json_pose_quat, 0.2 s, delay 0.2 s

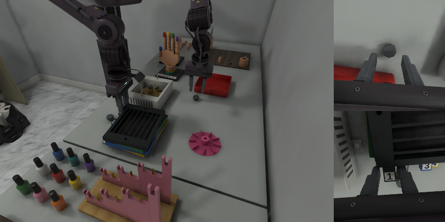R 516 -221 62, 0 0 -100, 61 -80 -1, 32. L 581 100 59, 0 0 -100, -77 -63 0, 42. Base. Camera 1091 -424 495, -64 46 -61, 58 82 0
{"right": {"position": [0.516, -0.221, 0.062], "rotation": [0.002, -0.947, -0.320, 0.001], "gripper": 0.032}, "left": {"position": [0.581, 0.100, 0.059], "rotation": [0.000, 0.904, -0.428, 0.002], "gripper": 0.042}, "base": [0.000, 0.000, 0.000]}

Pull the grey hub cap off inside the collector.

{"right": {"position": [0.516, -0.219, 0.120]}}
